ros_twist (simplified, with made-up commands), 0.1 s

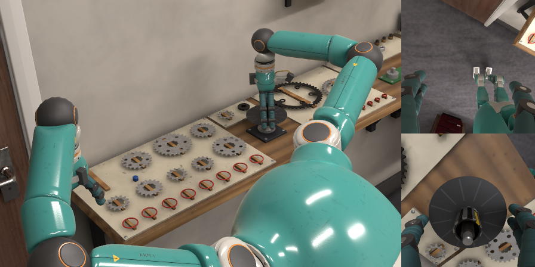R 378 -576 912, -3 -1 -100, -49 87 1, 126, tips 0 -73 145, 12 71 147, -12 71 147. L 399 252 1105, 0 0 -100, 0 -100 0, 126, tips 0 75 145, 12 -74 147, -12 -74 147. Base. Camera -331 964 1913, 44 -72 -53, -87 -50 -5

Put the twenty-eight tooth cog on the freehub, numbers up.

right_twist: {linear: {x: 0.000, y: 0.000, z: 0.149}, angular: {x: 0.00, y: 0.00, z: 0.00}}
right_gripper: {position: 0.125}
right_thumb: {thumb_x: 0.000, thumb_y: 0.032, thumb_z: 0.003}
right_index: {index_x: 0.000, index_y: -0.010, index_z: 0.004}
right_middle: {middle_x: 0.000, middle_y: -0.014, middle_z: 0.005}
left_twist: {linear: {x: 0.000, y: 0.000, z: 0.000}, angular: {x: 0.00, y: 0.00, z: 0.00}}
left_gripper: {position: 0.126}
left_thumb: {thumb_x: 0.000, thumb_y: 0.000, thumb_z: 0.000}
left_index: {index_x: 0.000, index_y: 0.000, index_z: 0.000}
left_middle: {middle_x: 0.000, middle_y: 0.000, middle_z: 0.000}
cmd_vel: {linear: {x: 0.000, y: 0.000}, angular: {z: 0.00}}
